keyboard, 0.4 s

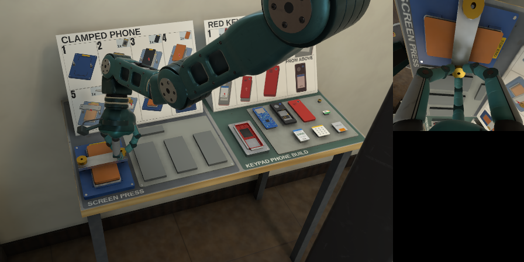R -161 774 759, 0 100 5, 0 -5 100, 21, tips 0 -17 152, 16 9 152, -17 10 153. Base. Camera 818, 4 67 74, 100 -7 0

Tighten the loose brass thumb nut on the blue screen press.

> a1 w1 k1 e35 x3 thumb 0 4 -4 index -5 -3 -6 middle 5 -3 -6
